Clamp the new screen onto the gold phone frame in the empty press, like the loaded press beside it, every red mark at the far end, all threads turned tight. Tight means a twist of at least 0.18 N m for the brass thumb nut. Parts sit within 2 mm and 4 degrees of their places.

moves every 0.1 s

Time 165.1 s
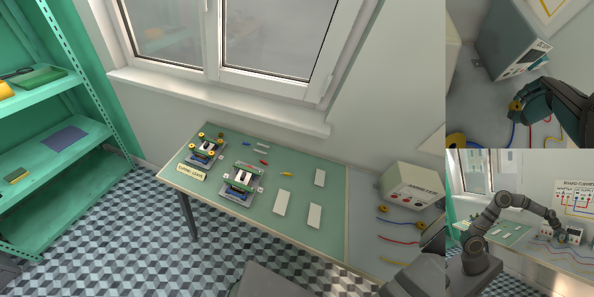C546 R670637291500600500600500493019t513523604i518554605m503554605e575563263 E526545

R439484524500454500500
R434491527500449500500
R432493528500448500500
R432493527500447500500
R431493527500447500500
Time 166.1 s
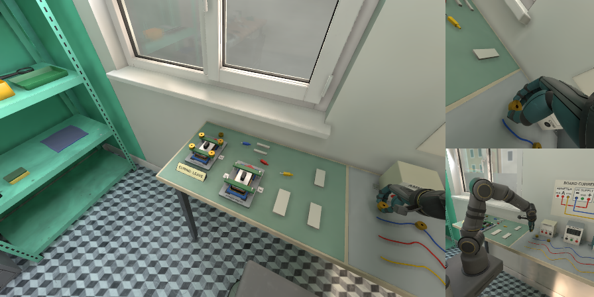C546 R616630314501600499520501598019t513523604i518554605m503554605e559550243 E526545

R431495528501447501500
R431495528500447501500
R431495528500447501500
R431494528500447501500e522509513
R432494527500447501500
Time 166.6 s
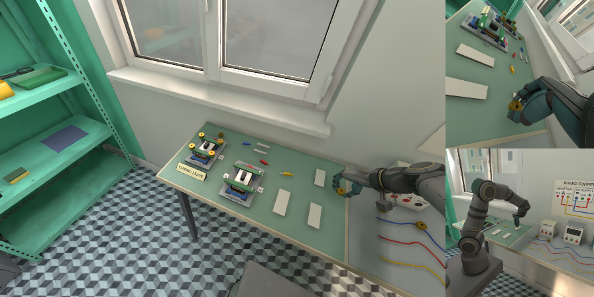C546 R588628326501600500448501585019t513523604i518554605m503554605e562551246 E526545

R432494527500448501500
R432494527500448501500
R432494527500448501500
R432494527500448501500
R432495527500448501500
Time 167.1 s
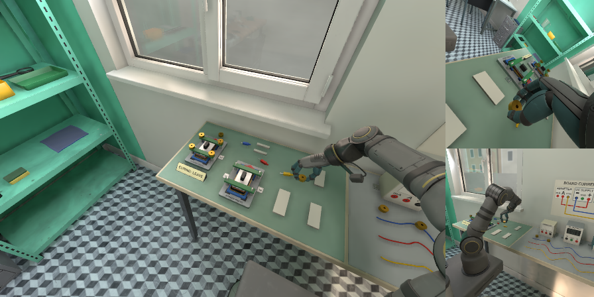C546 R560625337500600500403500526019t513523604i518554605m503554605e572559259 E526545

R432496527500448501500
R433498526500449500500
R437502525501453500500
R452510519501464500500t499511497m501496498
R469516512500477500500
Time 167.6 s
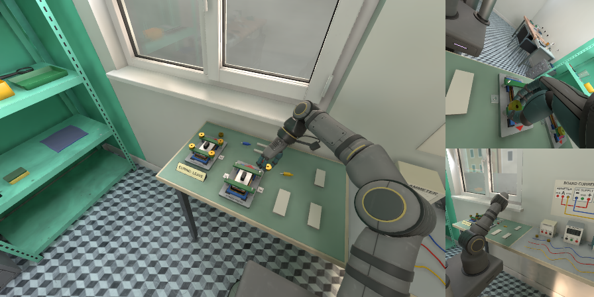C546 R533625348500600500409500458019t513523604i518554605m503554605e566575284 E526545

R486515505500489500500
hold
hold
hold
Rt502511497
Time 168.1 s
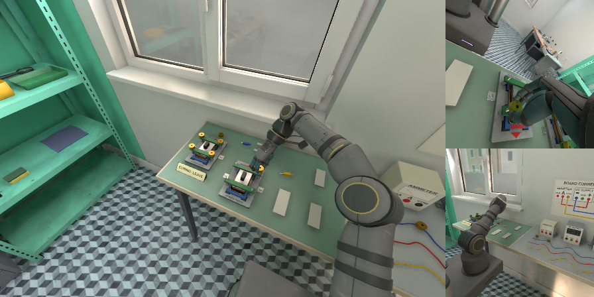C546 R530630349500600500414500449019t511523604i518554605m503554605e563579288 E526545

hold
hold
hold
R501498499
hold
hold
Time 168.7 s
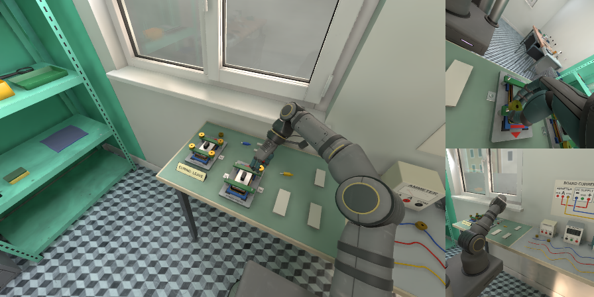C546 R530629349500600500414500449019t512523604i518554605m503554605e563579288 E526545

R501499500
hold
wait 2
R501502499
R501503498
R501504498
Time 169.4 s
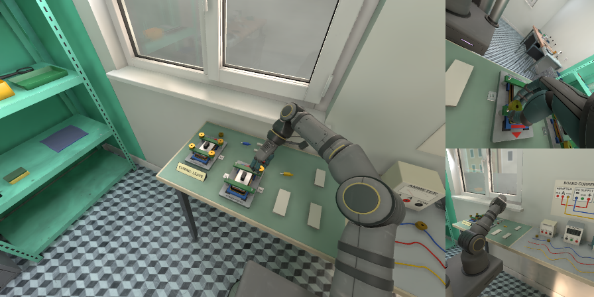C546 R530630349500600500414500449019t512523604i518554605m503554605e564579288 E526545

R501503499
R501504499
R501504500
R501503500
hold
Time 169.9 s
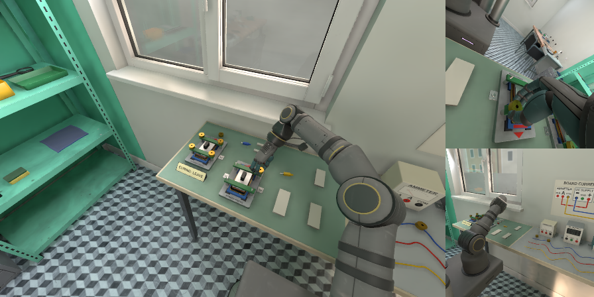C546 R530632349500600500414500449019t512523604i518554605m503554605e564579288 E526545

hold
hold
R500501500t502512497
R500502500
R500504500t502513497i499492498
R500504500500501500500
